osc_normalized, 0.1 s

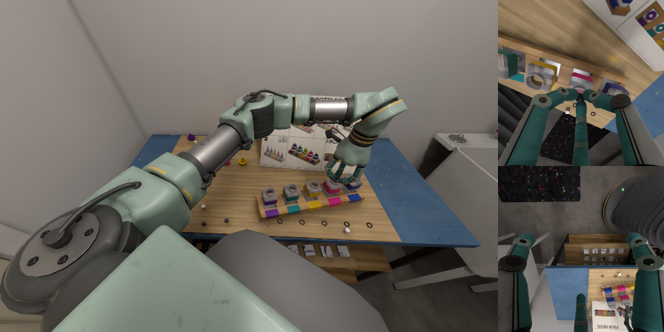R 334 -421 278, 0 0 -100, 0 100 0, 142, tips 0 -82 147, 71 41 147, -71 41 147. L 542 -20 133, 0 0 -100, 100 3 0, 10, tips 0 12 146, 12 -7 145, -12 -7 146. Base. Head 32 47. Camera 93 40 558, 57 37 -73, 54 -84 0

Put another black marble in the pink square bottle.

[0.000, 0.000, 0.000, 0.000, 0.000, 0.000, -1.00, 0.000, 0.000, 0.000, 0.000, 0.000, 0.000, 0.000, 0.000, 0.000, 0.001, 0.004, 0.004, 0.000, 0.000, 0.000, 1.00, 0.000, 0.025, 0.017, 0.037, -0.017, 0.022, -0.030, -0.023, 0.022, 0.000, 0.000, 0.000, 0.000, 0.000]
